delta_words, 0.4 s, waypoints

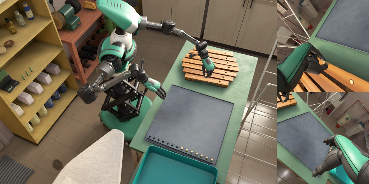R 27 1178 954, 0 100 0, 97 0 -23, 96, tips 15 -12 123, 21 106 124, 4 106 125, -12 107 122, -28 104 102. L 406 1362 1251, 0 100 -1, -52 1 85, 1, tips 15 -35 125, 16 -58 126, 6 -44 71, -10 -40 63, -21 -39 57. Base. Camera 1449, -5 77 63, 100 6 0

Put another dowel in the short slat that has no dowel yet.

R left 1 near 1 tipaway 0t500500500i500500500m500500500r500500500l500500500 L left 1 near 1 tipaway 0 close 1t500496499i500504499m500500500r500500500l500500500 B493587568
